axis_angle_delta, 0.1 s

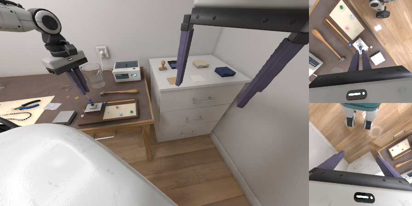R 369 51 309, 0 0 -100, 0 100 0, 128. L 282 541 153, 0 1 -100, -98 -18 0, 11. Camera 138 46 451, 60 40 -69, 55 -83 0

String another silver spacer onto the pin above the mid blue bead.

right position: 0.0 0.0 0.0
left position: 0.1 -0.1 -1.0; rotation: 0.04 -0.99 0.15 0.1; gripper: 0.7
